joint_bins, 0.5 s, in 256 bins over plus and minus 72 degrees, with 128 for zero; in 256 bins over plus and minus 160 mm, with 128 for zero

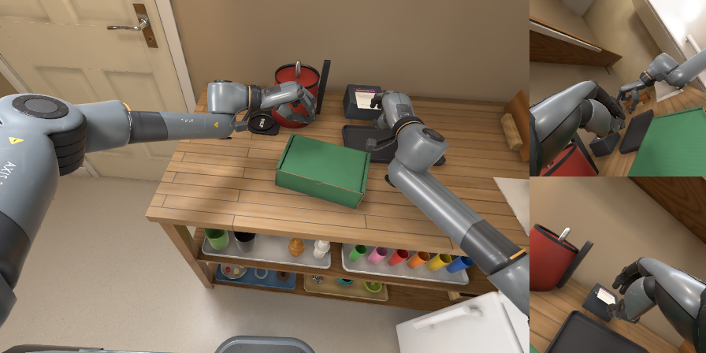R joints 16 48 -28 95 -21 -28 77, 702 -290 149, 67 2 -74, 74 -3 67, 30, tips 17 24 123, 26 70 124, 6 70 125, -13 40 67. L joints 77 38 -100 69 31 40 59, 643 -93 179, 4 -71 -71, -20 69 -70, 0, tips 16 -41 123, 24 -52 125, 6 -51 124, -13 -41 61. Torso joints 643. Base. Head 2 52. Camera 125 3 591, 61 2 -79, 3 -100 0

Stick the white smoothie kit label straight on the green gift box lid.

138 106 141 96 88 140 142 79 128 128 128 128 128 128 128 128 128 128 128 128 128 128 128 128 128 128 128 1 128 127 128 128 129 127 128 128 128 128 128 128 129 128 128 128 128 128
